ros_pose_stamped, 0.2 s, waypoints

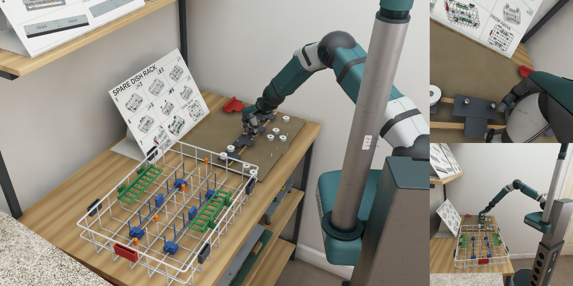R 613 371 63, -3 -1 -100, 85 53 -3, 20, tips 15 22 124, 15 72 125, 7 43 74. Base. Camera -762 406 998, 81 6 -58, 7 -100 0
pose: {position: {x: 0.6131, y: 0.3709, z: 0.0631}, orientation: {x: -0.484, y: -0.875, z: 0.011, w: 0.009}}
gripper: {position: 0.0200}
thumb: {thumb_x: 0.0151, thumb_y: 0.0224, thumb_z: 0.1238}
index: {index_x: 0.0151, index_y: 0.0716, index_z: 0.1254}
middle: {middle_x: 0.0066, middle_y: 0.0433, middle_z: 0.0740}
base: {forward: 0.0000, left: 0.0000, turn_left: 0.000}

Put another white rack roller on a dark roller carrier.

pose: {position: {x: 0.6457, y: 0.3307, z: 0.0602}, orientation: {x: -0.515, y: -0.857, z: 0.009, w: 0.006}}
gripper: {position: 0.0199}
thumb: {thumb_x: 0.0152, thumb_y: 0.0222, thumb_z: 0.1239}
index: {index_x: 0.0151, index_y: 0.0707, index_z: 0.1253}
middle: {middle_x: 0.0066, middle_y: 0.0433, middle_z: 0.0737}
base: {forward: 0.0001, left: 0.0000, turn_left: 0.000}
